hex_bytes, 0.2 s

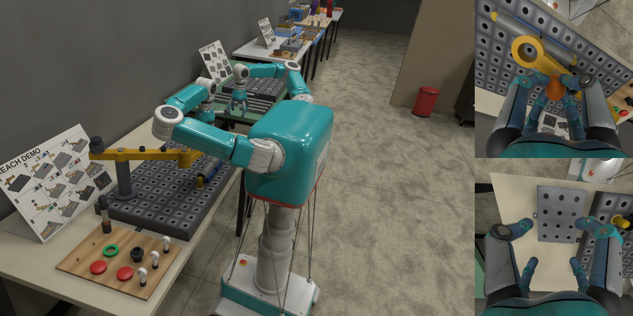R 52 689 1663, -1 100 0, -85 -1 -52, 80, tips 0 -47 123, 47 0 123, 0 47 123, -47 0 123. L -91 652 1290, 0 100 1, 83 0 -56, 22, tips 0 19 123, 17 0 123, 0 -17 123, -19 0 123. Base. Camera 868, 4 50 86, 100 -7 0

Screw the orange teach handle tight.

8008008008008008005CE8008008008008008008008008008008008008017F48007F2811D10F1380080C80C800800800800800800800800800800800800
